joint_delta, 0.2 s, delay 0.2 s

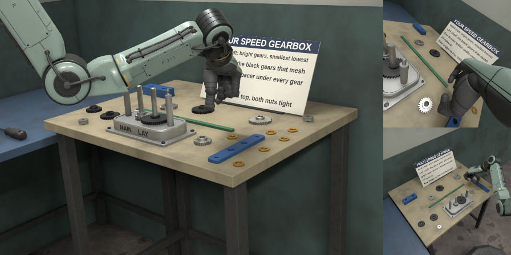R joints 35 18 92 34 -93 -48, 581 -196 88, -5 12 -99, 93 38 0, 21, tips 23 28 129, 22 84 131, 8 52 89, -13 48 79. Torso joints 690. Base. Camera -426 -1104 494, 67 67 -32, 69 -72 -6

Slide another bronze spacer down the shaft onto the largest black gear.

R518542361501578436501t500500500i500500500m500500500r500500500 B500500500
